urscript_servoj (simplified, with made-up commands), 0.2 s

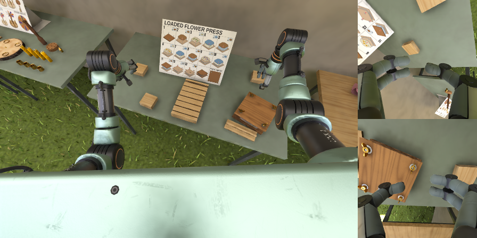R joints 45 22 53 16 -101 2, 610 -442 158, 0 0 -100, 97 -26 0, 40, tips 0 -29 129, 12 28 131, -12 27 130. L joints 21 -1 102 0 -87 -55, 634 232 216, 58 -1 -82, -47 82 -34, 24, tips 0 22 129, 12 -20 131, -12 -20 130. Torso joints 802. Base. Camera 118 -3 742, 45 -1 -90, -3 -100 0
right: servoj([0.7937, 0.3912, 0.9320, 0.2716, -1.7585, 0.0283])
right: rq_move(174)
right: set_thumb([0.000, -0.029, 0.129])
right: set_index([0.012, 0.028, 0.131])
right: set_middle([-0.012, 0.027, 0.130])
left: servoj([0.3719, -0.0141, 1.7720, -0.0077, -1.5267, -0.9581])
left: rq_move(206)
left: set_thumb([0.000, 0.022, 0.129])
left: set_index([0.012, -0.020, 0.131])
left: set_middle([-0.012, -0.020, 0.130])
set_torso([0.802])
set_base([0.000, 0.000, 0.0000])

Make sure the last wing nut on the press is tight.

halt
